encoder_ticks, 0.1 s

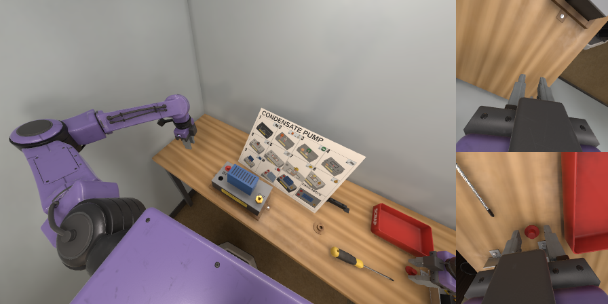R joints 76 90 78 93 67 75 82, 396 -548 27, 0 0 -100, 99 -17 0, 46. L joints 114 82 58 111 -61 -96 -19, 443 398 148, 1 -1 -100, -97 -23 -1, 26. Torso joints 802. Base. Camera 117 34 690, 54 27 -80, 45 -89 0
2914,3074,2930,3108,2815,2903,2981,46,3341,2981,2708,3313,1357,952,1830,26,802,0,0,2048

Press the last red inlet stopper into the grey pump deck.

2911,3070,2925,3104,2819,2893,2985,46,3341,2981,2708,3313,1357,952,1830,26,803,0,0,2048
